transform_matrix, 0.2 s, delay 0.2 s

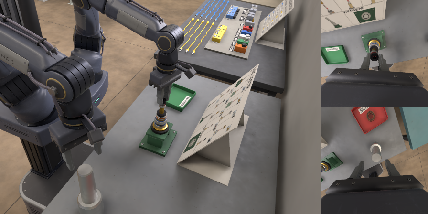R 431 -351 253, 1 0 -100, -41 -91 0, 64. L 498 2 211, 0 0 -100, -32 -95 0, 23. Base. Camera 715 -659 747, -25 73 -64, 92 38 8
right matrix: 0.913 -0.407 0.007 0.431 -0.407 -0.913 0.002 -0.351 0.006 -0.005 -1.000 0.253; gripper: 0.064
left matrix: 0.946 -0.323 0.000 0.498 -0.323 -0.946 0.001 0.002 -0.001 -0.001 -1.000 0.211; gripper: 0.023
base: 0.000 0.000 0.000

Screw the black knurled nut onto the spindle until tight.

right matrix: 0.922 -0.388 0.004 0.429 -0.388 -0.922 -0.001 -0.357 0.004 -0.001 -1.000 0.242
left matrix: 0.946 -0.324 0.001 0.498 -0.324 -0.946 0.000 0.003 0.001 0.000 -1.000 0.206; gripper: 0.000
